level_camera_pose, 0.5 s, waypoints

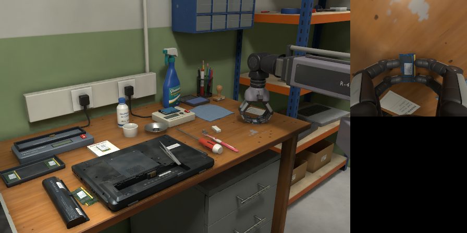R 320 464 1151, 0 100 0, -100 0 8, 23, tips 18 -21 130, 18 18 130, -18 19 130, -18 -20 130. Camera 463, 0 36 93, 100 1 0
R580616538500600500400500508023t500500500i500500500m500500500r500500500

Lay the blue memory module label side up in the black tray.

R580601538500600500400500508021i500498499m500498499r500503499
